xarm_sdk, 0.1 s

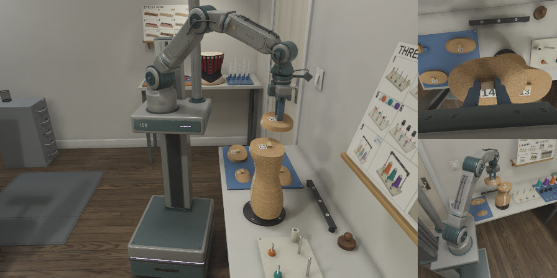R 389 526 344, -1 0 -100, 99 13 -1, 27. Base. Camera 1455 407 740, -90 -12 -42, -12 99 -2
arm.set_servo_cartesian([389.1, 525.8, 344.2, -179.6, 0.1, 97.6])
arm.set_gripper_position(209)
base.move(0.0, 0.0, 0.0)

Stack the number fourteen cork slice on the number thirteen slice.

arm.set_servo_cartesian([438.7, 510.3, 343.0, -179.8, 0.1, 97.6])
arm.set_gripper_position(147)
base.move(-0.1, 0.0, 0.0)
